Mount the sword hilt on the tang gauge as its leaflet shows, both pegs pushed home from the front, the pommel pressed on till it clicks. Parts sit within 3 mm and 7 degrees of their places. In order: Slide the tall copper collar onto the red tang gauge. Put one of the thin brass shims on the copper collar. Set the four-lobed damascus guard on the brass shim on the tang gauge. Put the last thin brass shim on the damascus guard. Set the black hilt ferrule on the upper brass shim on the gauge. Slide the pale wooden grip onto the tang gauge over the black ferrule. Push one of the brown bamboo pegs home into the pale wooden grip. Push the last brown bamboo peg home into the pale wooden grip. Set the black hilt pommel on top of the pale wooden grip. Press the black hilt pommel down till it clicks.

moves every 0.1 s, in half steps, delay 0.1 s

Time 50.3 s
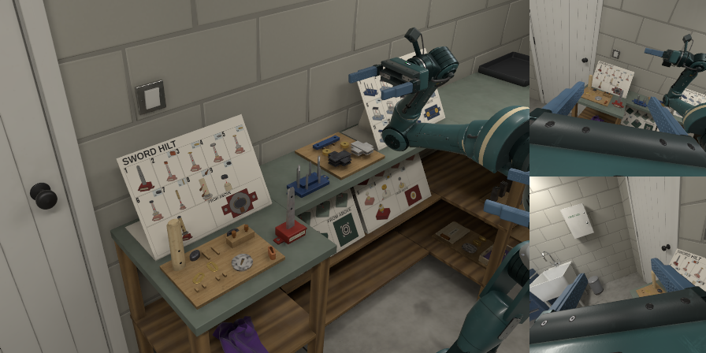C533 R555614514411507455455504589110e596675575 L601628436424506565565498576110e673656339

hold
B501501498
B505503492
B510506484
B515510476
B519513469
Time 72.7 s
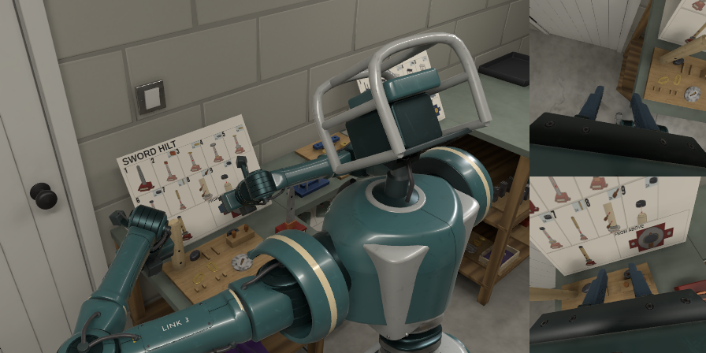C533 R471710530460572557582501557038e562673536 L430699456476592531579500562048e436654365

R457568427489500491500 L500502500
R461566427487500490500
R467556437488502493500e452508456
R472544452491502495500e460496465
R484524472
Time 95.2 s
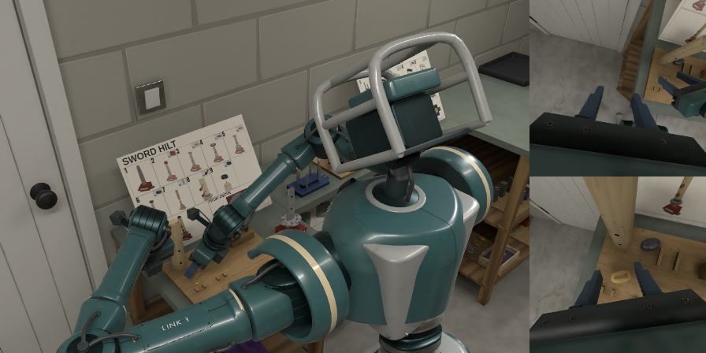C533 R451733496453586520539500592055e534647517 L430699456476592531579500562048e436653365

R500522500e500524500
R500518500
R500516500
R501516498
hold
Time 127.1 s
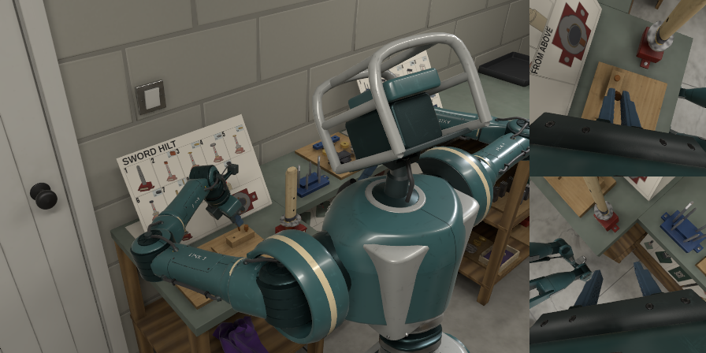C533 R564699554453588493485500599055e654652520 L480720531535587534568501427011e444670439

L533494491528504472500
L531494490528504472500
L532494489527504474500
L532494489527504474500
L531494490528504475500
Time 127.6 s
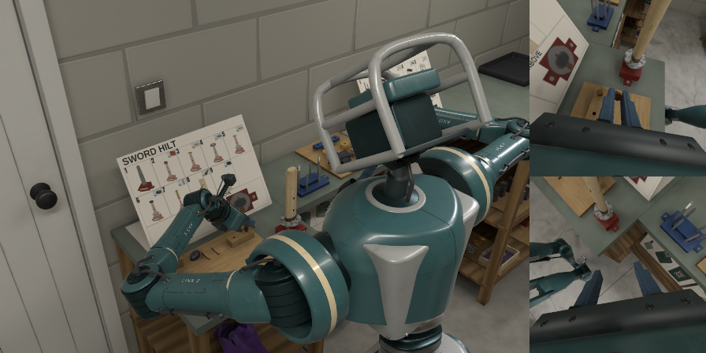C533 R564699554453588493485500599055e654652520 L488718528556565552566504425011e441682427

L531494490528502475500
L533494491528502475500
L530494492529498478500
L529494494530494480500
L529494494531488483500
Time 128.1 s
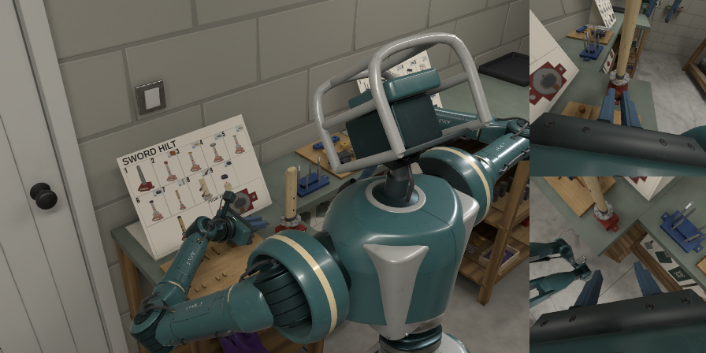C533 R564699554453588493485500599055e654652520 L497716526568534565566510426011e446697416

L527496497530482488500
L526498499527476493500
L525500501524472498500
L522500501520470502500
L521500500514474504500
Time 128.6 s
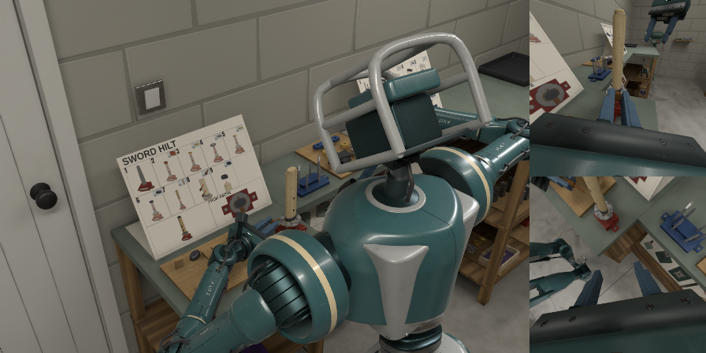C533 R564699554453588493485500599055e654652520 L504716525556509582580521443011e457711407

L518498501510480503500
L513500501507484504500
L509502501506482506500e445434547
L510506503505474507500e478464543
L516506505507468508500e509500536
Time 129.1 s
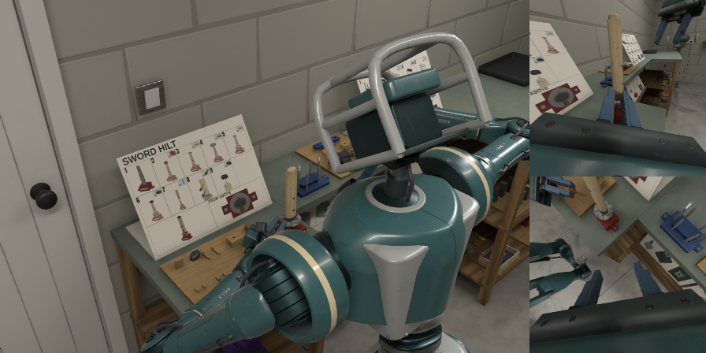C533 R564699554454588493485500599055e654652520 L509716526538502592588529463011e450702411

L520506505508464509500e532524528
L520506505510464510500e546536524
L520506505510464510500
L519504507508464509500
L519502507508464509500
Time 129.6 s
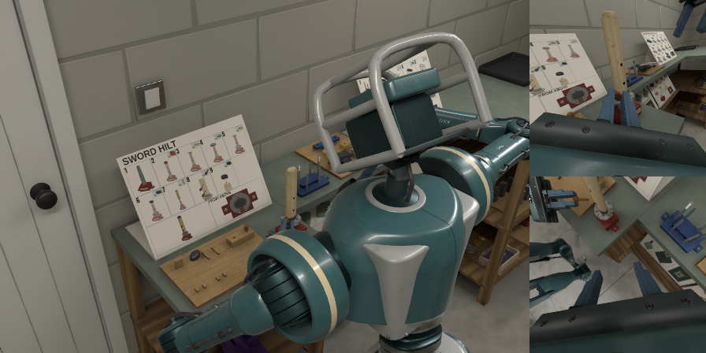C533 R564699554454588493485500599055e654652520 L514717527507496600592539495011e458708419

L519502507510466510500
L519504507510466510500
L519504507511466509500
L522504506511464509500
L522504506508464509500
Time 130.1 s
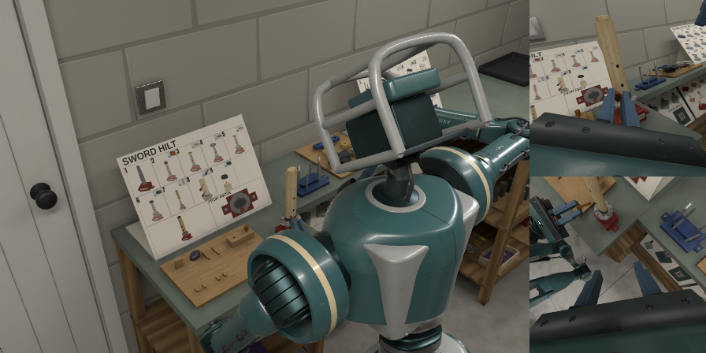C533 R564699554454588493485500599055e654652520 L519718529476486596584547528011e478718426

L520504505508466509500
L519502504509470508500e568494539
L512502503506482506500e539492529
L503500502501494503500e512496511
hold
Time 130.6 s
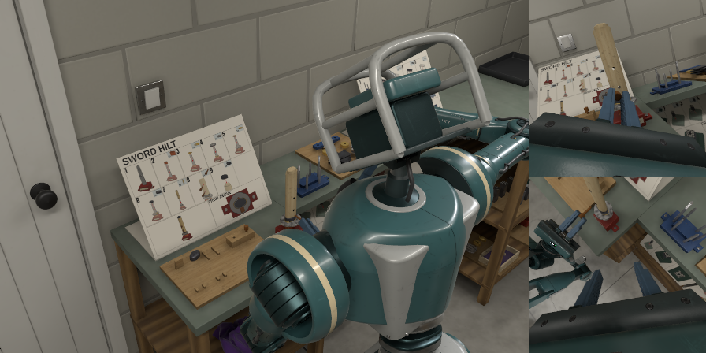C533 R564699554453588493485500599055e654651520 L524719530452475584568550554011e497719434

hold
L502496508
L504492516e502490520
L501492519e501488522
L495496516e501492514
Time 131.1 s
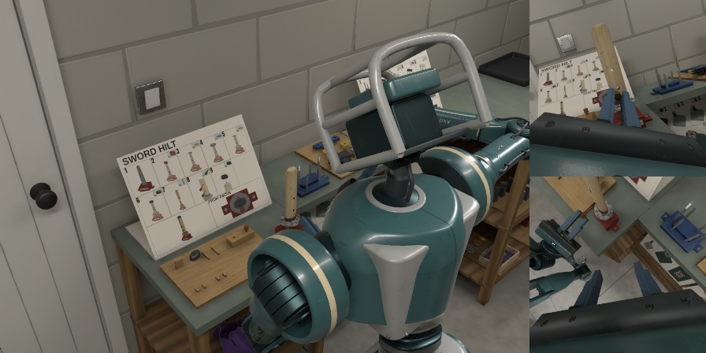C533 R564699554453588493485500599055e654651520 L525718532451476584568550554011e497718436

L493498512
L492500509
L491500511
L491500511
L490500513
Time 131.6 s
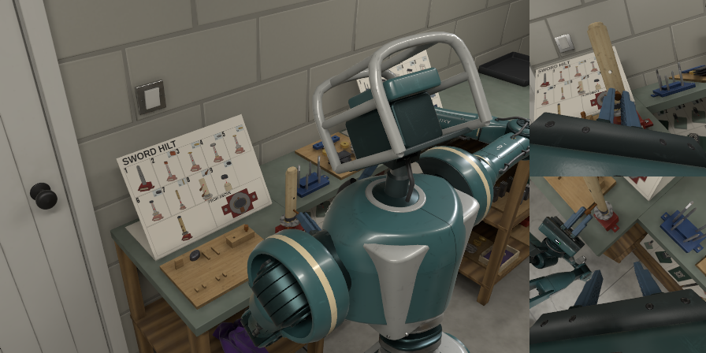C533 R564699554453588493485500599055e654651520 L523718536451476584568550554011e497716438

L489500515
L489500515
L489500515
L489500515
L490500513
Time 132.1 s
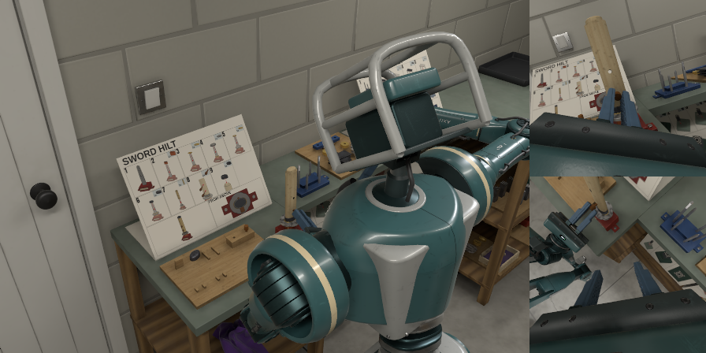C533 R564699554453588493485500599055e654651520 L520718539451476584568550554011e496715440

hold
hold
hold
L496500502500500500513
hold
hold
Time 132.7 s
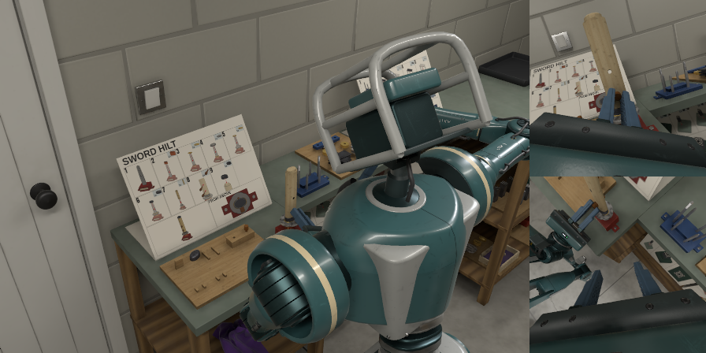C533 R564699554453588493485500599055e654651520 L519718541451476584568550554011e496715441

L499500502
hold
hold
L513508477498500496500
L525514457494498494500
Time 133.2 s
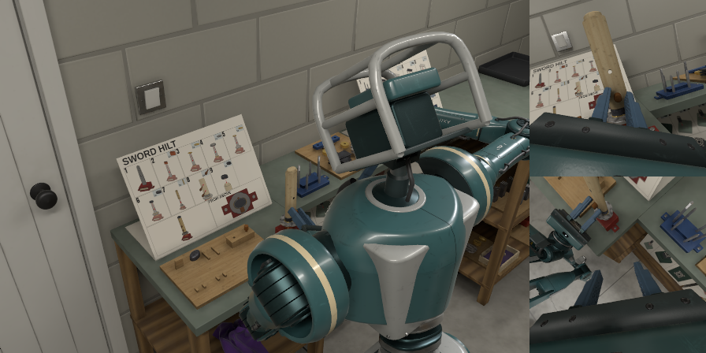C533 R564699554453588493485500599055e654651520 L519718541451476584568550554024e496714441

L519514455485498487500
L505510468478498478500
L486502485475496476500
L470494499473496475503
L465490505473496475500
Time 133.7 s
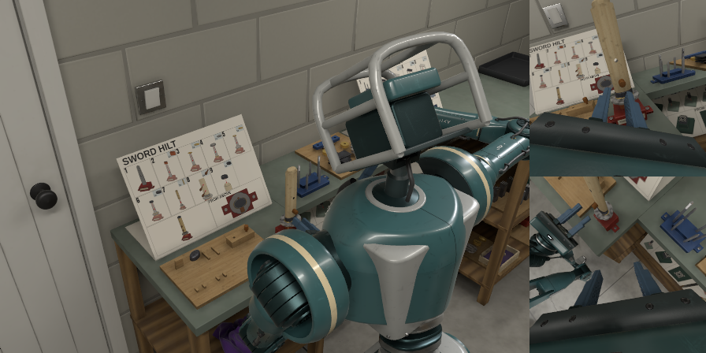C533 R564699554453588493485500599055e654651520 L520720532447500585575546547024e496719433

L465490508475496476500
L464494509476496474500e489496507
L463496508476498474500
L464500507475498476500
L464502507473496475500
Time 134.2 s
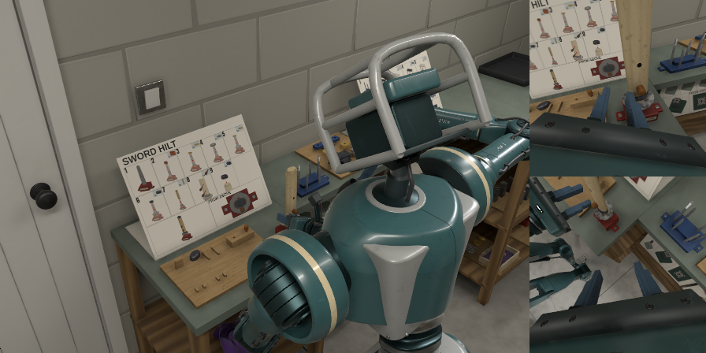C533 R564699554454588493485500599055e654652520 L510718534449533580584537539027e493719433

L464502507473496475500
L465504505475496476500
L465506505475496476500
L465508505473498475500
L465508505473498475500e484478528
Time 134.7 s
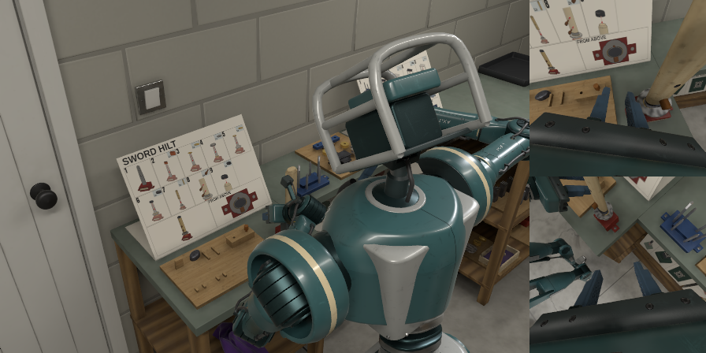C533 R564699554453588493485500599055e654652520 L500719536458562566591526534027e492716438

L465508505475496476500e470470531
L466506506475496476500e465464533
L465504505473496475500e466462531
L466504503475498476500e467460529
L466504503476498474500e465458528
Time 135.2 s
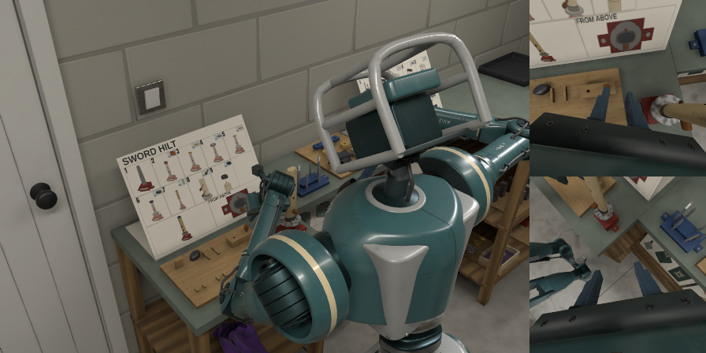C533 R564699554453588493485500599055e654652520 L491721537474585546594512532027e485707446

L466504503474496473500e467454529
L470502504475496476500e472454528
L483500502485498487500e484472516
hold
hold
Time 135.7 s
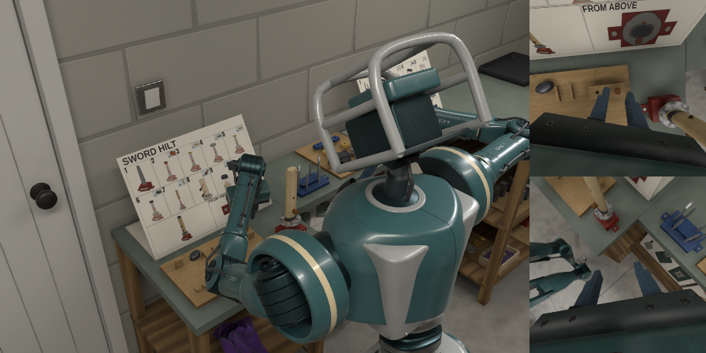C533 R564699554454588493485500599055e654652520 L484722538490595529594500533027e477697453

hold
L501520503
L501536505
L501536505
L501526503
L500520500
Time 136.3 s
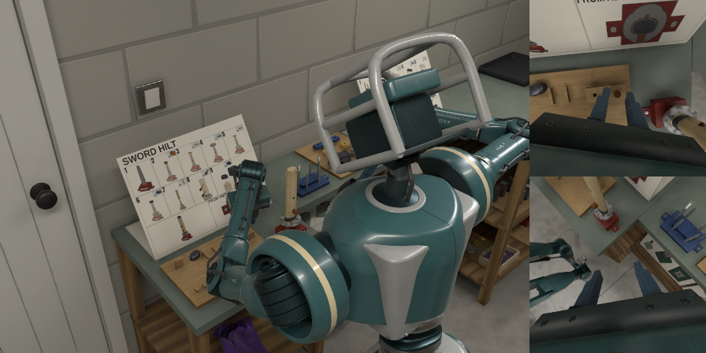C533 R564699554453588493485500599055e654652520 L484727539490595529594500533027e478698452

L500516500
hold
hold
L500500500500502500472
hold
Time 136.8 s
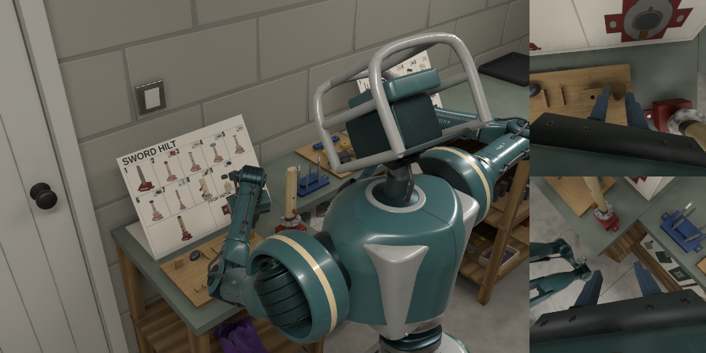C533 R564699554453588493485500599055e654652520 L484731539490595529594500533027e478699452

hold
hold
hold
hold
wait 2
L500480500
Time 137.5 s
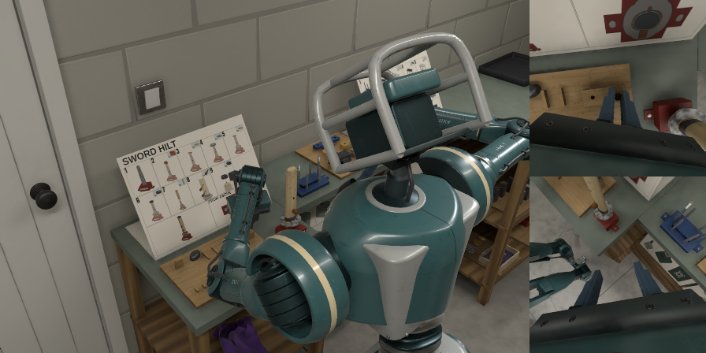C533 R564699554453588493485500599055e654652520 L484731539490595529595500532011e478699451

L500460500502500501500
L500452500511500509500
L504456500520500516500
L516468493526500519500
L526480487529500522500
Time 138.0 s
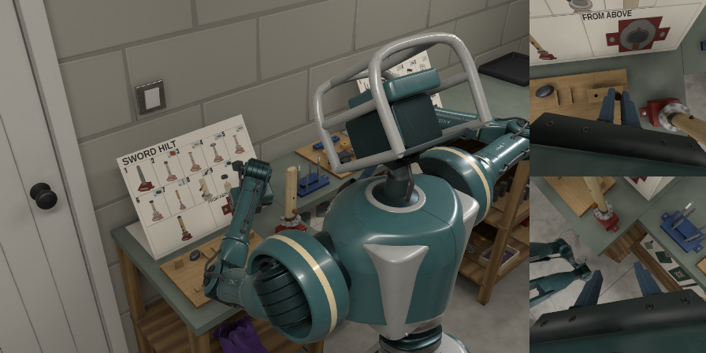C533 R564699554453588493485500599055e654652520 L485721539482590539595505532011e476699451

L530490485530500524500e504536465
L532492484530500524500
L533492482530500524500
L533490482528500523500
L533492482529500522500
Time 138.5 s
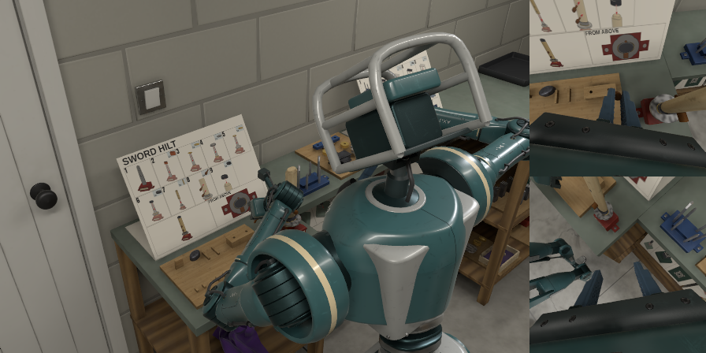C533 R564699554453588493485500599055e654652520 L493717534464570562592516535011e476707442

L534492485531500523500
L534492485530500524500
L536490486530500524500
L539490485530500524500
L539490488530500524500
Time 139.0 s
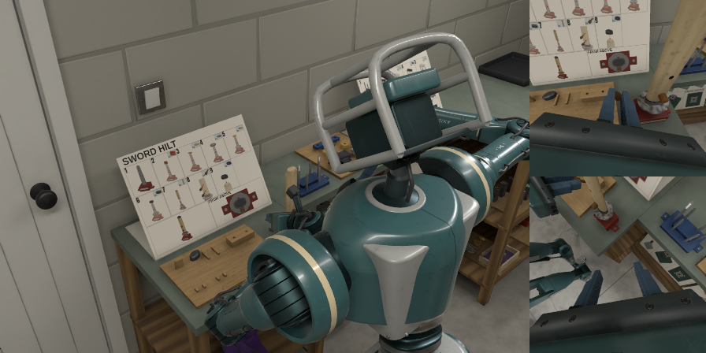C533 R564699554453588493485500599055e654652520 L503715530451540578587526541011e478712436

L538490490530500524500
L540490491528500523500
L541490494529500522500
L543490497531500523500
L542490503530500524500
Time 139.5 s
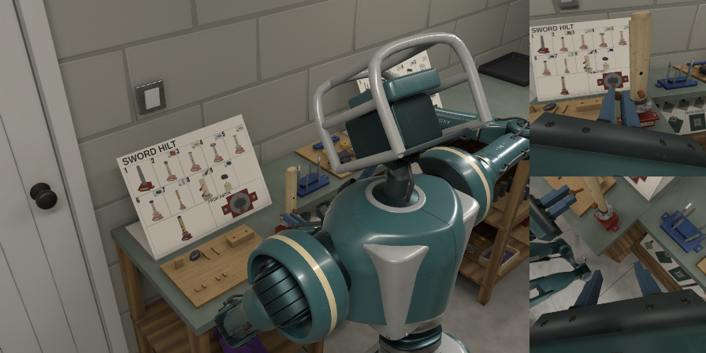C533 R564699554454588493485500599055e654652520 L514712527446506584581532549011e483714436

L541490512530500524500
L537488519530502524500
L533490524526502522500
L519494515515502513500
L506498506507500504500
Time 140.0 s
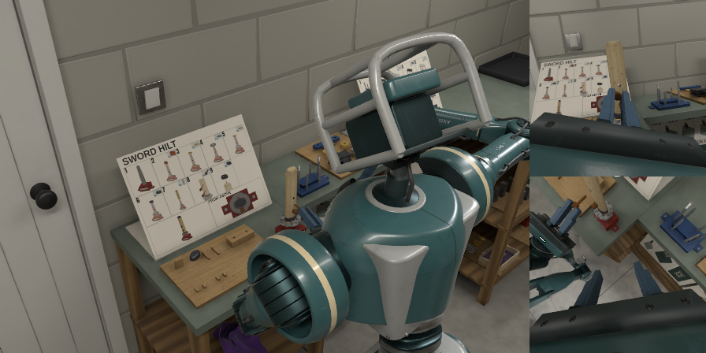C533 R564699554454588493485500599055e654652520 L524710532449472581574535558011e492712443

hold
hold
L501494505498500499500
L501488510
L498488511
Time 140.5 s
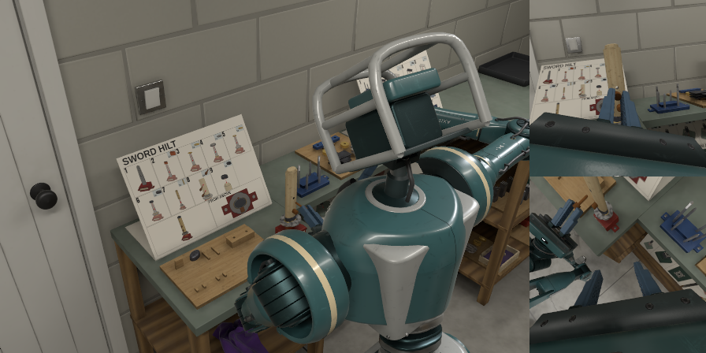C533 R564699554453588493485500599055e654652520 L525709533449471581574534558011e493712444

L494494510
L493498512
L491500511
L491500511
L491500511497500501500
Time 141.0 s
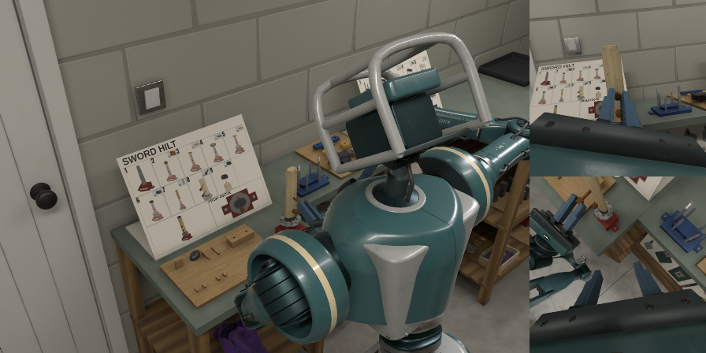C533 R564699554453588493485500599055e654652520 L523707536449471581574534558011e493711445

L490500513
L489500515500500500500
L488500514
L488500514
L489500515
